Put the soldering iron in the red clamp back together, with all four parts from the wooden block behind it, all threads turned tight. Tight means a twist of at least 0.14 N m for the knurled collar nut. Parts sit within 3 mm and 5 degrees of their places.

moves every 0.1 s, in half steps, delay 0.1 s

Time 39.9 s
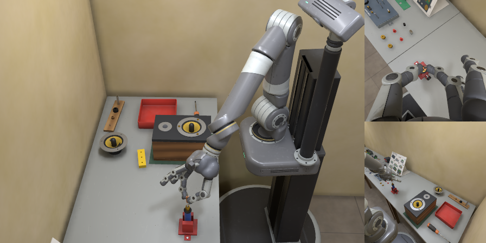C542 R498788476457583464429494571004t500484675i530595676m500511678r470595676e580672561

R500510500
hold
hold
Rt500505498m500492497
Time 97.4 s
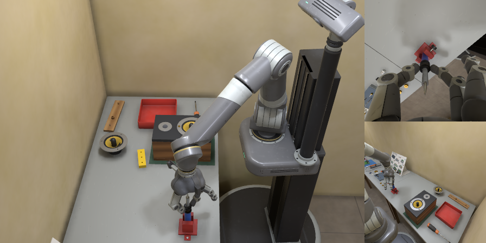C542 R498799475500600500576500565026t500473676i530596676m500522678r470598676e566681527

R500500500500422500500t500497500
R500500500500402500500
R498500501500398500500t500499500i500513493m500502500r500512493
R498498501500398500500i500517490m500502500r500516490
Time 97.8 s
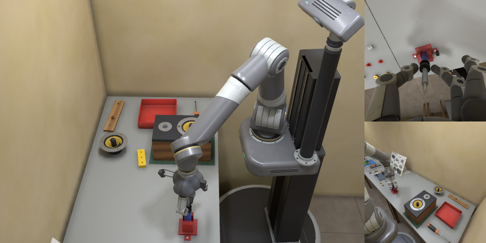C542 R498799475500600500518500598031t500471676i530599674m500525678r470600674e563681530

R498498501500398500500i500516490r500516490
R500500500500398500500i500515489r500515489
R500500500500398500500i500511492r500512491
R500500500500398500500i500509493r500508493
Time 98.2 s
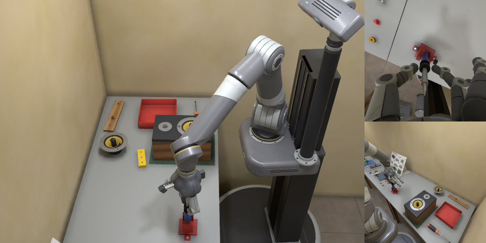C542 R497799475500600500442499582033t500471676i530619661m500526678r470620661e561680533

R500500500499398498500i500505496
R500500500499398498500r500501499
R500500500500398500500
R500500500500398500500i500501499r500503497
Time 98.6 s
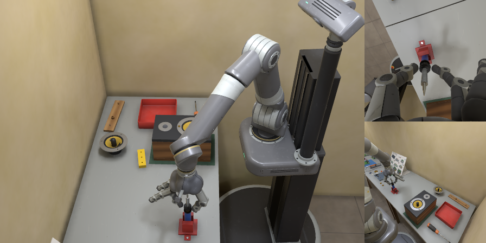C542 R497799475500600500401500517033t500471676i530624658m500526678r470621660e558680535

R500500500500398500500r500504496
R500500500500398500500r500504496
R500498500500398500500e495500504
R502498499499400498500
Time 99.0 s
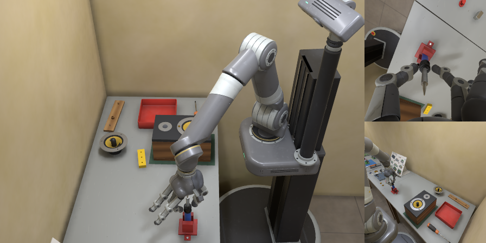C542 R497799475500600500419500442033t500471676i530625657m500526678r470621660e556680537

R502500499499398498500
R500500500500398500500
R500500500500398500500
R500500500500398500500
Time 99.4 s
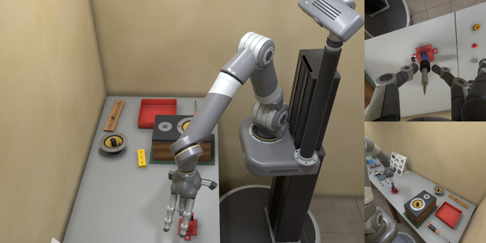C542 R498799475500600500484500401033t500471676i530625657m500526678r470621660e554680539

R501500502500398500500
R501500502500398500500
R500500500500400500500
R500500500500408500500t500505500m500494500r500504497
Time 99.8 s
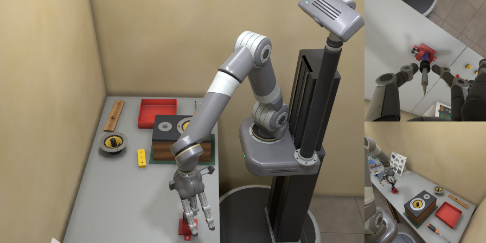C542 R498799475500600500558500419033t500471676i530625657m500527678r470621660e552680541

R500500500500422500500
R501500502500444500500t500505500m500494500
R500500500500466500500t500500499m500498500
R500500500500486500500t500510496i500497503m500483493r500497502
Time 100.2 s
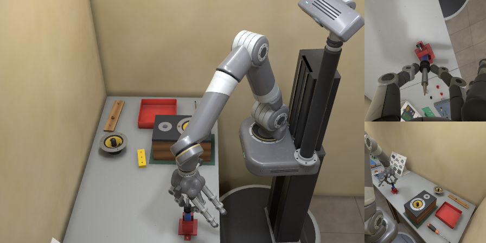C542 R498799475500600500588500453025t500474676i530625657m500522679r470625657e550680542

R500500500500500500500t500521491i500493506m500467484r500493506
R500500500500518500500t500529487i500493506m500457475r500493506
R500498500500538500500i500492506m500458476r500492506
R500498500500562500500i500492506r500492506
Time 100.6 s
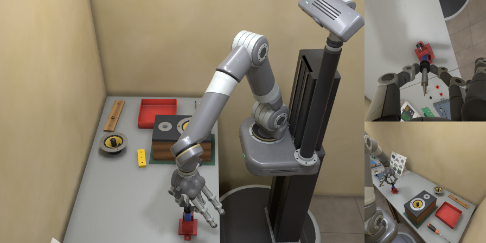C542 R498799475500600500581500441020t500476675i530617663m500519677r470617664e551680542

R500498500500586500500i500492506r500492506
R500498500500600500500i500492505r500492505e516498488
R500498500500602500500i500492505r500492505
R500498500500602500500i500492505r500492505
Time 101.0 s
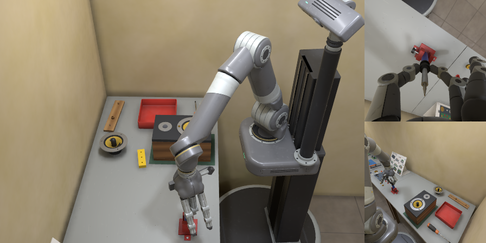C542 R498799475500600500523500403020t500476675i530607670m500519677r470607670e553680540

R498498501500604500500i500492505r500492505
R498498501500604500500
R500498500500602500500
R499498503500602500500
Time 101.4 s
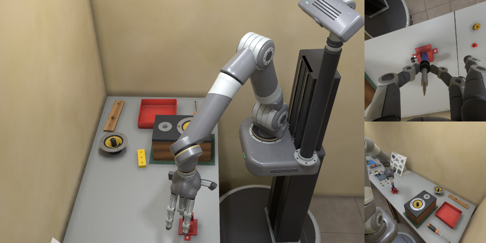C542 R497799475500600500447500415020t500476675i530600675m500519677r470599675e555680538

R499498503500602500500
R501498502502602499500
R501498502502602499500
R501498502500602500500
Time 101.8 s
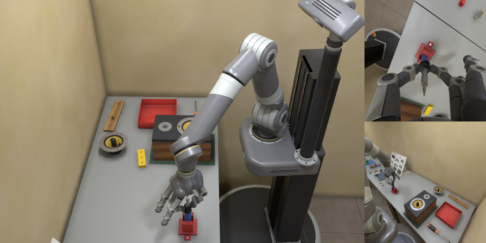C542 R497799475500600500402500478020t500476675i530599675m500520677r470599675e557680536

R501498502500604500500
R501498502500604500500
R501498502500602500500
R501498502500602500500e515500486
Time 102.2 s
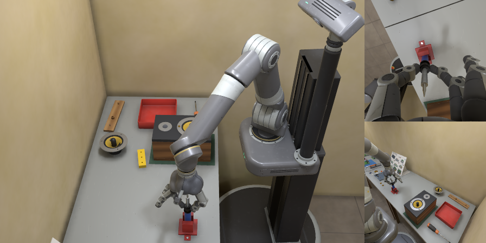C542 R497799475500600500416500554020t500476675i530599675m500520677r470599675e559680534

R501498502500602500500
R501498502500604500500
R501498502500604500500
R501498502500602500500
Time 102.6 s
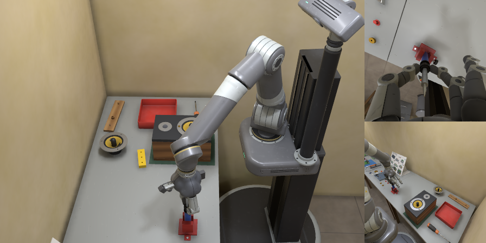C542 R497799475500600500480500598020t500476675i530599675m500519677r470599675e562680531

R501498502500602500500
R501498502500602500500
R502498499500604500500
R502498499500594500500
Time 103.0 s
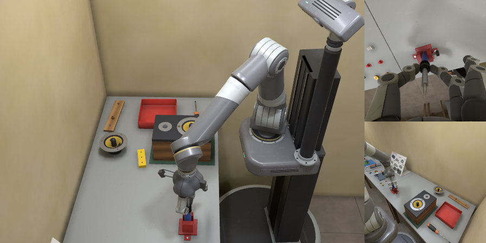C542 R497799476500600500555500584020t500476675i530599675m500519677r470599675e565681529

R505498497500572500500
R504498498500546500500
R506498495500520500500
hold
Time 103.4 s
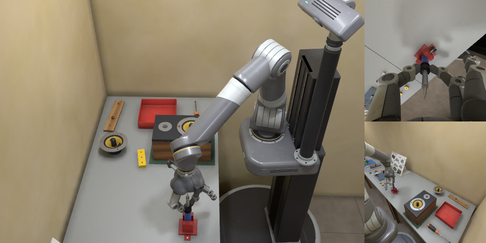C542 R497799476500600501582500558018t500477675i530599675m500519677r470599675e566681527

hold
Rt500521491m500468484
Rt500507498m500488496
Rt500499500m500501500
Rt500498500m500502500
Rt500497500m500502500
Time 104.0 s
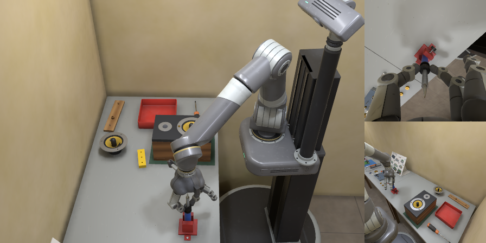C542 R497799476500600501582500558024t500474675i530599675m500522678r470599675e566681527

Rt500497499m500503499
Rt500494500i500512492m500508500r500513492
Rt500494500i500515491m500507500r500515491
Rt500497501i500516489r500515490
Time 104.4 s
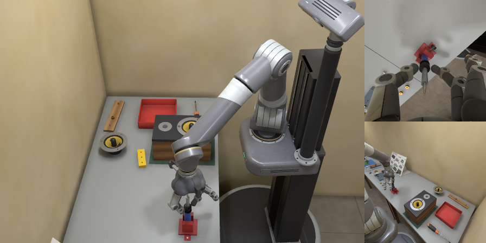C542 R498799475500600500582500558035t500469675i530609669m500528678r470609670e566681527

Ri500514490r500511491
R500496500t500497501i500505496m500504501r500509493
R500484500i500506495m500503500r500509493
R500466500i500505496r500506495
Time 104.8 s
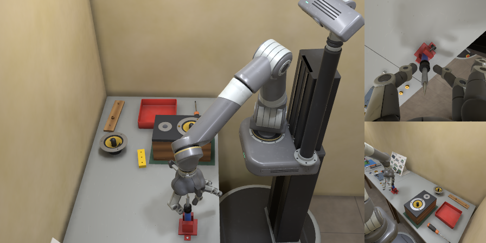C542 R498798475500600500582500558042t500467676i530619662m500531678r470622659e567681528

R498442501i500505496m500501500
R501424502i500505496
R501414502r500502498
R504414503
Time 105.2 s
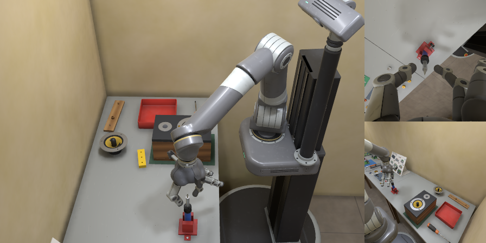C542 R498782476500600500582500558043t500466676i530624658m500532678r470623659e569678535

R510420511
R518430518
R518450520r500503497
R515470517
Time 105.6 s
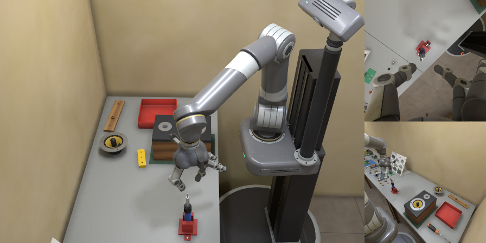C542 R501767479499600500582501558043t500466676i530624657m500532678r470623659e572675544

R508488507
hold
R500500500
hold
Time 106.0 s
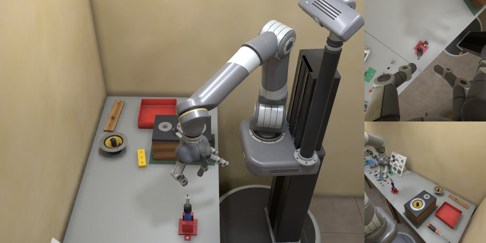C542 R502765480500600500582500558043t500466676i530624657m500532678r470622659e572674546

hold
hold
hold
hold
